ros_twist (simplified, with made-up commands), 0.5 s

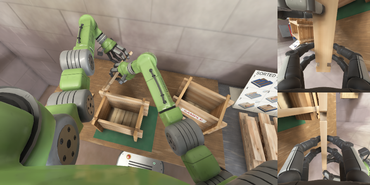R 498 240 277, 14 69 -71, 14 69 71, 8, tips 18 -11 146, 18 13 146, -18 13 146, -18 -11 146. L 613 233 274, -15 -69 -71, 15 69 -71, 46, tips 18 31 146, 18 -31 146, -18 -31 147, -18 31 147. Base. Head 13 60. Camera 100 17 848, 48 11 -87, 22 -97 0

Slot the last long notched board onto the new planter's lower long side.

right_twist: {linear: {x: 0.000, y: 0.000, z: 0.000}, angular: {x: 0.00, y: 0.00, z: 0.00}}
right_gripper: {position: 0.000}
right_thumb: {thumb_x: 0.002, thumb_y: 0.000, thumb_z: 0.002}
right_index: {index_x: 0.000, index_y: 0.000, index_z: 0.000}
right_middle: {middle_x: 0.000, middle_y: 0.000, middle_z: 0.000}
right_ring: {ring_x: 0.000, ring_y: -0.001, ring_z: 0.002}
left_twist: {linear: {x: 0.005, y: 0.028, z: 0.026}, angular: {x: 0.00, y: 0.00, z: 0.02}}
left_gripper: {position: 0.060}
left_thumb: {thumb_x: 0.000, thumb_y: 0.015, thumb_z: 0.000}
left_index: {index_x: 0.000, index_y: -0.016, index_z: 0.001}
left_middle: {middle_x: 0.000, middle_y: -0.016, middle_z: 0.001}
left_ring: {ring_x: 0.000, ring_y: 0.017, ring_z: 0.001}
cmd_vel: {linear: {x: 0.000, y: 0.000}, angular: {z: 0.000}}
head: {pan: 0.00, tilt: 0.00}
